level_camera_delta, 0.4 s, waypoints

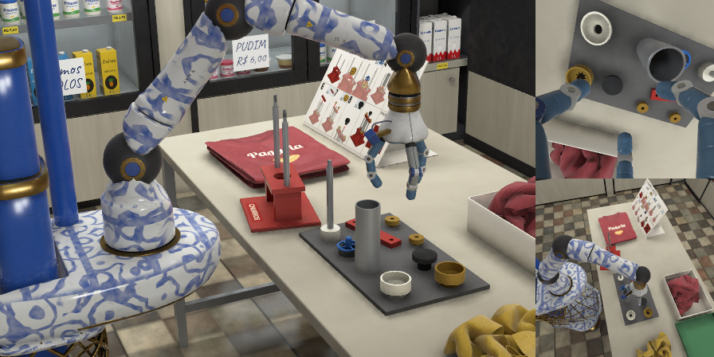R 232 651 1571, -1 100 0, -22 0 98, 76, tips 0 -49 147, 39 22 147, -39 22 147. Camera 851, -1 37 93, 100 4 0

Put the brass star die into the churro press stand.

R577577447500509499494t500505500i498499500m502499500
